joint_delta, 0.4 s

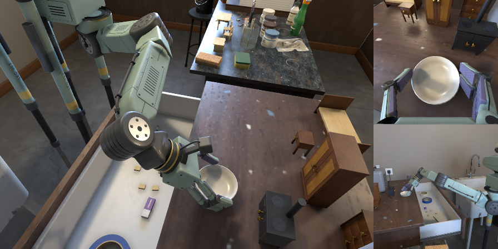R joints 25 113 109 62 -73 -94 81, 769 -471 206, 70 22 -68, 30 -96 0, 98. Torso joints 563. Camera 738 -736 658, -13 68 -72, 97 23 4

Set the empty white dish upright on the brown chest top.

R502491504497508508497487
